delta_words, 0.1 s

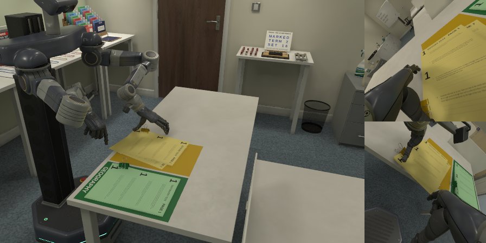R -388 702 1193, -19 98 8, 90 21 -38, 72, tips 15 -12 123, 15 106 123, 6 44 74, -9 40 66, -21 39 60. L -139 718 1279, 1 100 6, -99 0 14, 96, tips 15 36 106, 21 -130 107, 4 -130 108, -13 -131 104, -31 -125 83. Base. Camera 1490, 1 45 89, 100 -3 0

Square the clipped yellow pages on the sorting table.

R right 4 down 17 near 5 ccw 1 close 1t500500500m500501500r500500499l500500500 L down 13 tipright 1t500500500i500501500m500500500r500500500l500501501 B500500500
